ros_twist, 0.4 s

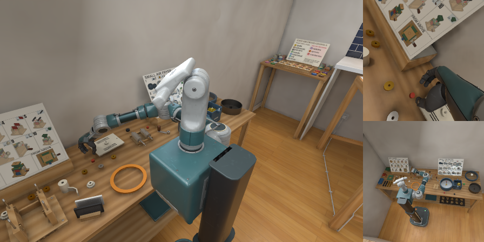R 644 130 79, 1 0 -100, 87 49 1, 34, tips 15 22 124, 24 71 125, 6 71 125, -10 40 66, -21 39 60. Base. Camera -228 352 815, 57 -61 -55, -71 -70 5

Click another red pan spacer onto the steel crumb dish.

twist: {linear: {x: 0.000, y: 0.001, z: -0.065}, angular: {x: 0.00, y: 0.00, z: 0.02}}
gripper: {position: 0.034}
thumb: {thumb_x: 0.000, thumb_y: 0.000, thumb_z: 0.000}
index: {index_x: 0.000, index_y: 0.000, index_z: 0.000}
middle: {middle_x: 0.000, middle_y: 0.000, middle_z: 0.000}
ring: {ring_x: 0.000, ring_y: 0.000, ring_z: 0.000}
little: {little_x: 0.000, little_y: 0.000, little_z: 0.000}
cmd_vel: {linear: {x: 0.000, y: 0.000}, angular: {z: 0.000}}
